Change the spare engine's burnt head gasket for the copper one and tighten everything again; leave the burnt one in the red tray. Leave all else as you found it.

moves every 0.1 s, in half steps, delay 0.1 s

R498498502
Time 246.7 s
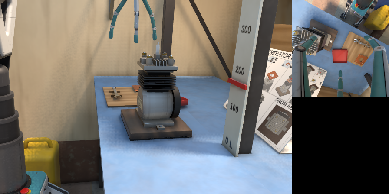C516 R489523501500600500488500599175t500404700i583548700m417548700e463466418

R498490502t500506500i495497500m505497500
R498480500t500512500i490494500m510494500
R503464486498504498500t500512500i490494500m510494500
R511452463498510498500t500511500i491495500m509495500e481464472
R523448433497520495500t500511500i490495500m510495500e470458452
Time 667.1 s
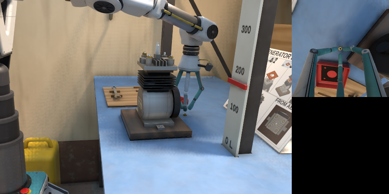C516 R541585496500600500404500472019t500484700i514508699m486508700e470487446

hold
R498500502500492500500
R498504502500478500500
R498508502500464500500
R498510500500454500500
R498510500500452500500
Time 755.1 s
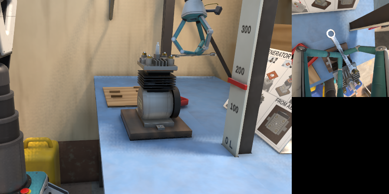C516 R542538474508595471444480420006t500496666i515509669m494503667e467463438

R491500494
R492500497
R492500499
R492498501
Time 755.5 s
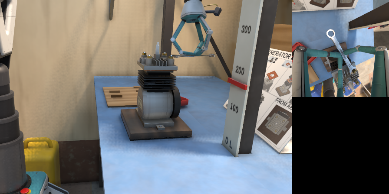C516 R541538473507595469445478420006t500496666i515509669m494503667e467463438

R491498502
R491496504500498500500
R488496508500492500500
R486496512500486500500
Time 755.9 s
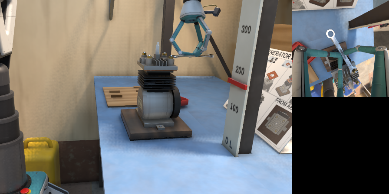C516 R540539473507595469445478419006t500496666i515509669m494503667e467463438

R485496514500482500500
R485496514500482500500
R486496512500482500500
R484496511500480500500
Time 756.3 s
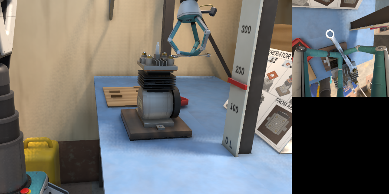C516 R539539475509595470452477415006t500496666i515509669m494503667e466463436

R484496511500480500500
R484498509500480500500
R484498507500482500500
R484498507500482500500
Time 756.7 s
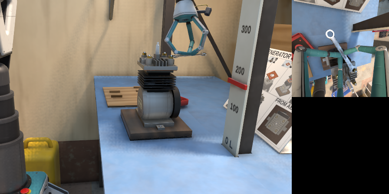C516 R537539476513595471462477410006t500496666i515509669m494503667e466462433

R482496509500480500500
R485496505
R492498499500494500500
R495498495500502500500
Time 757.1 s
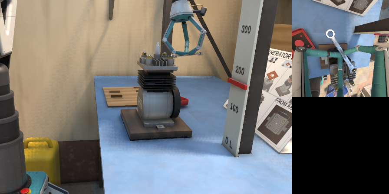C516 R535539477516595472472478407006t500496666i515509669m494502667e465461430

R496498491
R494498491
R491498492
R493498495
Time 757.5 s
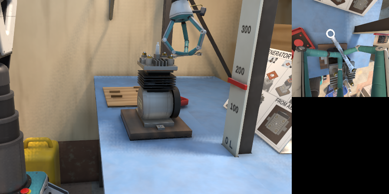C516 R535539476516595472471478407006t500496666i515509669m494502667e465461429

hold
hold
hold
R498498500500502500500
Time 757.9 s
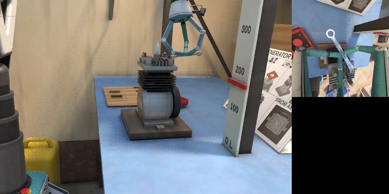C516 R534539475516595472471478407006t500496666i515509669m494502667e465461428

R503498496500512500500
R510498490500524500500
R518496479500542500500
R524496470500558500500
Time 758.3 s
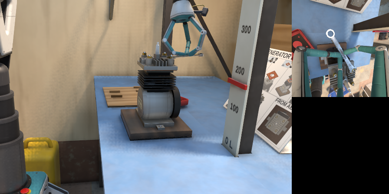C516 R535539474513595471464478409006t500496666i515509669m494502667e465461429

R528496460500570500500
R527498450500576500500
R524498446500576500500
R518498444498572500500
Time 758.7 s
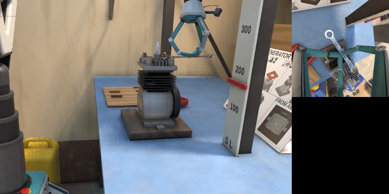C516 R539539468501595469433477429006t500496666i516508668m494502667e467464435

R512498447498566498500
R505498450498560498500
R502498454498554498500
R500496457500546500500
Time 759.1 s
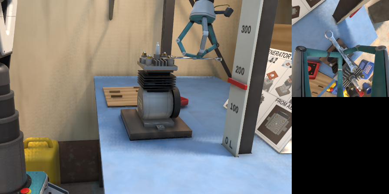C516 R540539461490595470413477457006t500496666i516508668m494502667e468467440

R497498463500538500500
R496498469500532500500
R495498473500524500500
R494498479500518500500
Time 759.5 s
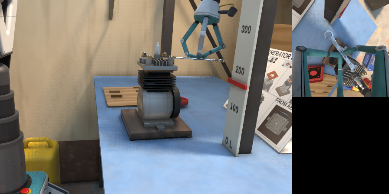C516 R540539457484595472406477476006t500496666i516508668m494502667e468469441

R495498483
hold
hold
hold
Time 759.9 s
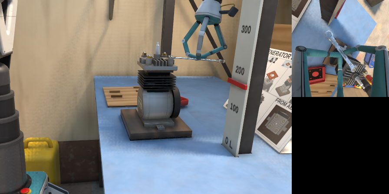C516 R540539456482595473405477481006t500496666i516508668m494502667e469470442

hold
R496498491500498498500
R497498495500492498500
R496498501500486498500
R497496506500482500500
R499496506500484500500
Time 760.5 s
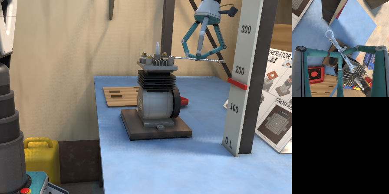C516 R540539457484595472405477477006t500496666i516508668m494502667e468470441

R501496506
R503496505502494498500
R504496503
R508496503
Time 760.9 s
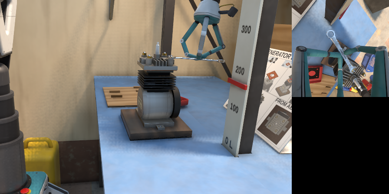C516 R540539457485595471407477471006t500497666i515510668m494503667e468469442

R495498503500500500500
hold
hold
hold
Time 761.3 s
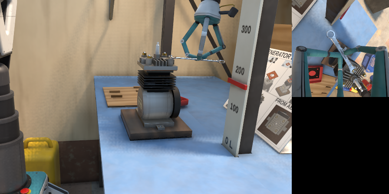C516 R541539457485595472407477471006t500496666i515510669m494503667e468469442

hold
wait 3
R494496501
R494496501
hold
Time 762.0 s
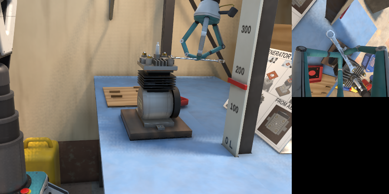C516 R540539457485595472407477471006t500496666i515510669m494503667e468469442

hold
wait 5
R494496501
R492496501
hold
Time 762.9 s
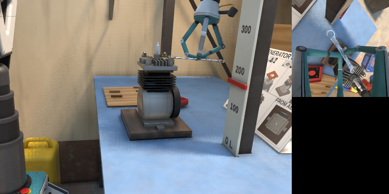C516 R540539457485595472407477471006t500496666i515510669m494502667e468469441

hold
R494496501
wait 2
R493496503500498498500
R495496505500494498500
R495496505500492500500
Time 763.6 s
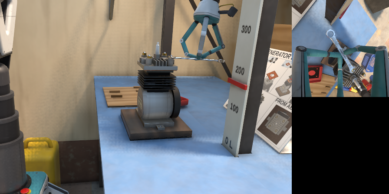C516 R540539457485595472407477471006t500496666i515509669m494502667e468469441

R497496506
R499498506
R503498505
R506498503
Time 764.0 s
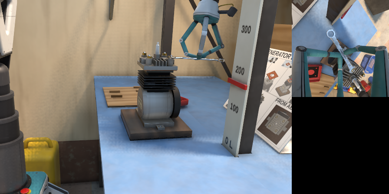C516 R540539458486595471408477467006t500496666i515509669m494502667e468469441

R508496503
R508496503
R508494501
R508492501
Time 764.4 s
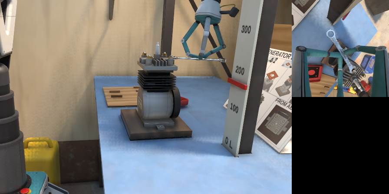C516 R542539458486595471408477467006t500496666i515509669m494503667e469470444

R509492504
R506492503498500498500
R502494502
R498496502
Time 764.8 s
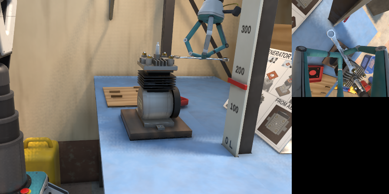C516 R544538458486595471408477468006t500496666i515509669m494503667e469471449

hold
hold
R496484501
R496466501
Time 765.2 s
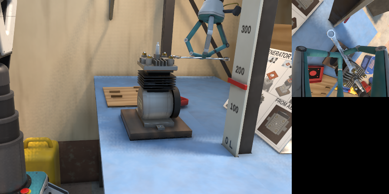C516 R544538458487595471408477468006t500496666i515509669m494503667e469470449

R496432501
R492406501
R475410491
R455428479
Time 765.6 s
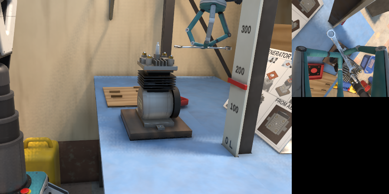C516 R545528458487595471408478468006t500496666i515509669m494503667e468467451

R439448466
R423462455502510502500
R402476445502528502500
R388488437502560502500e460476366
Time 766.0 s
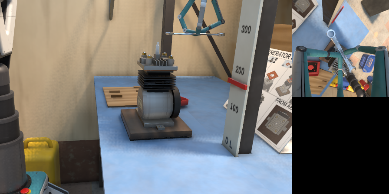C516 R535520453487595471407478470006t500496666i515509669m494503667e465459436

R381494429502596502500e453476371
R381496427502626502500e444484372
R382498425502642502500
R385508428502650502500
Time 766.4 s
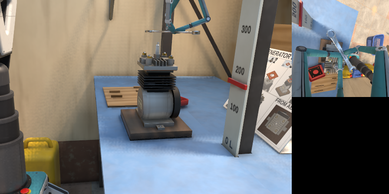C516 R516519442475595482404478520006t500496666i515509669m494503667e458454413

R391524431501652504500
R411546445501644504500
R440570462501628504500e422552392
R467578482502596502500e444546427
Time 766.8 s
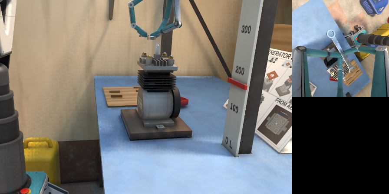C516 R499524433470595507449478583006t500496666i515509669m494503667e444458389

R485568495502558502500e473542460
R493552503
R497538504
R498526502
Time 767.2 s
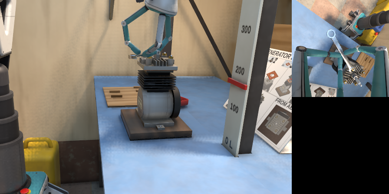C516 R497535432473595517479477595006t500496666i515509669m494503667e437465380

hold
R498504502
hold
hold
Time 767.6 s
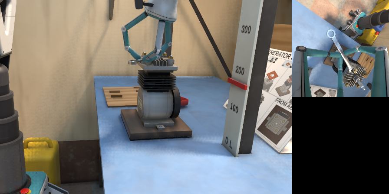C516 R497538432473595517480477595006t500496666i515509669m494503667e436467379

hold
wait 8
R497498504504500501500
R497500506508500501500
R497502508510498502500
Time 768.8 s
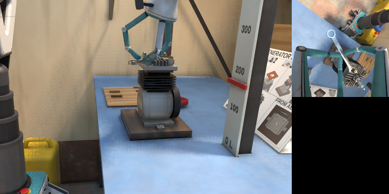C516 R497538432473594518480476595006t500496666i515509669m494503667e437467379

R497502508
R496500509
R499498508502500500500
R499498508
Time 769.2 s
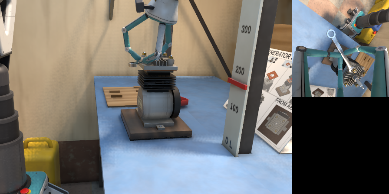C516 R497539433472593522479472594006t500496666i515509669m494503667e436468379

R501498504
R503498505500496500500
R508496503500490500500
R511496504500486500500
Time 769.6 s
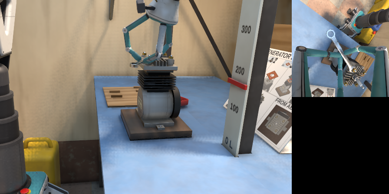C516 R498539434471593522478471593006t500496666i515509669m494503667e437468379

R514496503500484500500
R516496503500482500500
R514496503498480500500
R513496505498480500500
